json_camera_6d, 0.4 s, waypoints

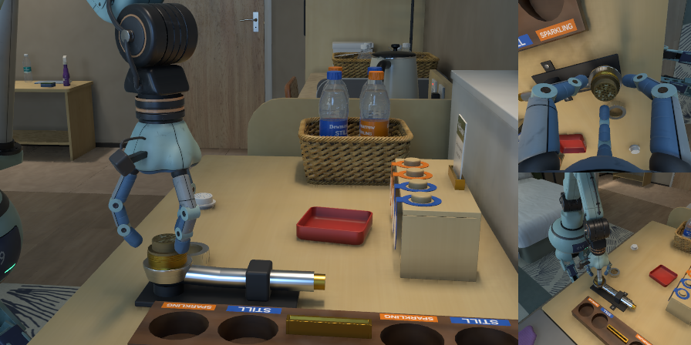R -119 79 850, 1 97 25, -62 -19 76, 59, tips 0 -36 147, 33 19 146, -33 19 147. Base. Camera 1179, -1 -97 -25
{"arm": {"position": [-0.119, 0.079, 0.850], "rotation": [-0.787, 0.163, -0.595, -0.616, -0.193, 0.764], "gripper": 0.059, "thumb": [0.000, -0.036, 0.147], "index": [0.033, 0.019, 0.146], "middle": [-0.033, 0.019, 0.147]}, "base": [0.000, 0.000, 0.000]}

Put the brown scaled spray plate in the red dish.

{"arm": {"position": [-0.119, 0.083, 0.851], "rotation": [-0.788, 0.163, -0.594, -0.616, -0.191, 0.764], "gripper": 0.044, "thumb": [0.000, -0.027, 0.147], "index": [0.027, 0.016, 0.146], "middle": [-0.026, 0.015, 0.147]}, "base": [0.000, 0.000, 0.000]}
